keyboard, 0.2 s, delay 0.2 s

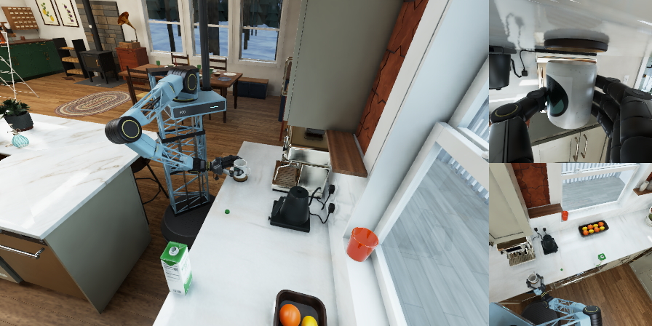R 2 809 1142, 99 7 12, -12 1 99, 71, tips 0 -49 176, 30 46 178, 0 46 178, -30 46 178. Camera 897, 3 56 83, 100 -4 0

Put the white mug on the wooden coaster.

> f4 w1 x15
